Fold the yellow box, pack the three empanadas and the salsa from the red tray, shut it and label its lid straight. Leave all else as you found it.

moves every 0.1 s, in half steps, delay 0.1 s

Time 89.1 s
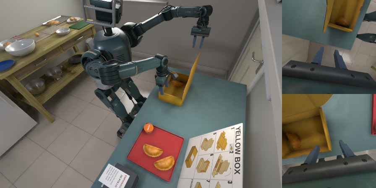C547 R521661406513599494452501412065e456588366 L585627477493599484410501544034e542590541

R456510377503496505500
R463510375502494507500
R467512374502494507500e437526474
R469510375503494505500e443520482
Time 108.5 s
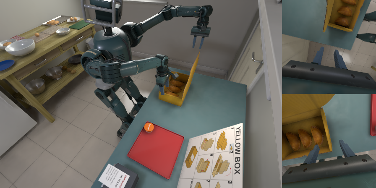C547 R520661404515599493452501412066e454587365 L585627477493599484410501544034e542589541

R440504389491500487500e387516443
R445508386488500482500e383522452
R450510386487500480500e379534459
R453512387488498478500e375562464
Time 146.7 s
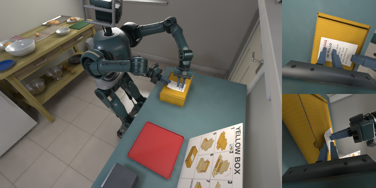C547 R535665431586530458527405486010e487601395 L552667424492598481410501543019e542598505

R462488518501500504535e504464530 L498514499
R435472531506500514500e494428544 L496502501
R416458540512500524500e479412536 L491488504
R427454535513500527500e470428502 L474476511
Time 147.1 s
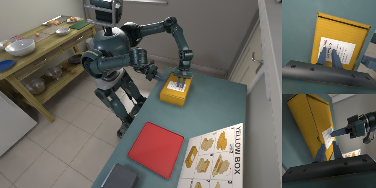C547 R525661436583538460534408483029e487593401 L552667424492598482410500544019e542597505

R452458522513500527500 L461470520
R479474508510500517500 L454486522
L456504523
L468520518
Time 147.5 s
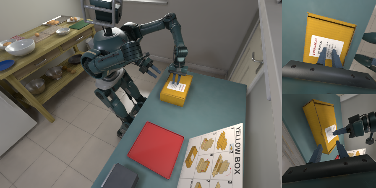C547 R516654440576553463548415477045e481582399 L543663427491598481410500544019e542593509

L480528511
L491526504
L498518501
R499500502 L500512500
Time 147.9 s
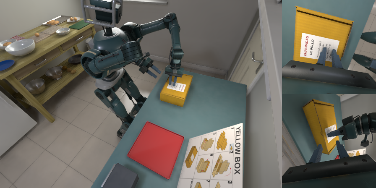C547 R516654440577553463547415477045e481582398 L539667429492598481410501543019e542593511

hold
L500504500
L502492501
L509468507
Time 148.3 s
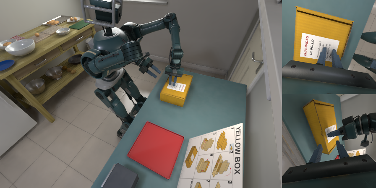C547 R516654440576553463548415477045e481582399 L539667429491598482410500543019e542593511

L518442516500500500527
L528422525
L538414534e493466540
L547422545
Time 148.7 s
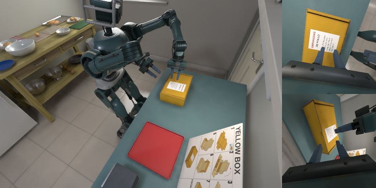C547 R516654440576553463547415477045e481582399 L545651435491598481410501544038e541588518

L552440552
L544462544
L529478529
L515490515
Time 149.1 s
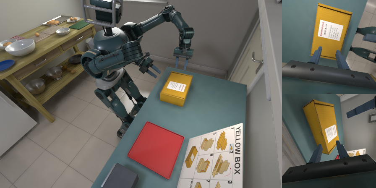C547 R516654440576553463547415477045e481582399 L554642444491598481410500544046e541586526

hold
hold
hold
hold
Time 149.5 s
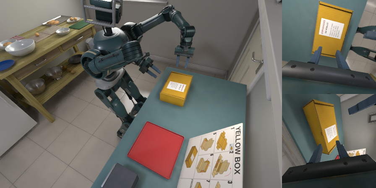C547 R516654440576553463547415477045e481582399 L554641444491598481410500544046e541586527

hold
hold
hold
hold
